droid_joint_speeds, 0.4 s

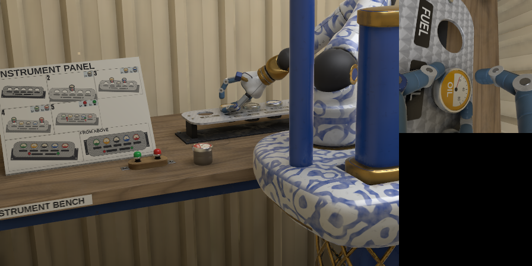R joints 59 60 60 116 55 5 -70, 599 66 94, 55 61 -56, 83 -37 42, 51, tips 0 -37 146, 19 11 142, -35 22 147. Torso joints 571. Base. Camera -1226 777 554, 91 -31 -28, -33 -94 -4

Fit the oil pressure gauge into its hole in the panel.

[0.00, -0.03, 0.00, 0.00, 0.01, 0.02, 0.01, 0.59, 0.000, -0.009, 0.001, 0.006, 0.005, -0.001, -0.010, 0.009, 0.001, 0.000, 0.000, 0.000, 0.000]
